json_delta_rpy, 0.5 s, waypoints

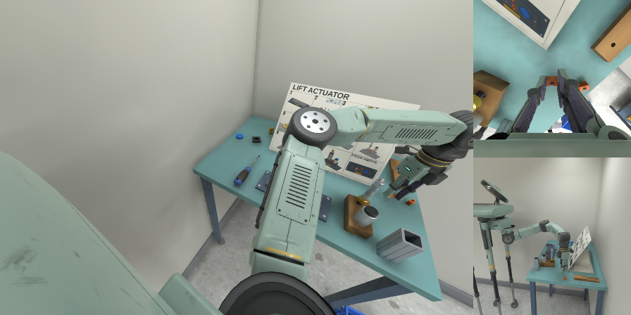R 766 -231 42, 0 -1 -100, 60 -80 1, 19. Base. Camera 226 45 486, 62 40 -68, 54 -84 0

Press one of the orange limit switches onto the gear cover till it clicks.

{"arm": {"position": {"x": -80.1, "y": 159.9, "z": 46.7}, "rotation": {"roll": 0.3, "pitch": -0.1, "yaw": 30.4}, "grip": 0.00}, "base": {"forward": 0.0, "left": -0.1, "turn_left": 0.0}}
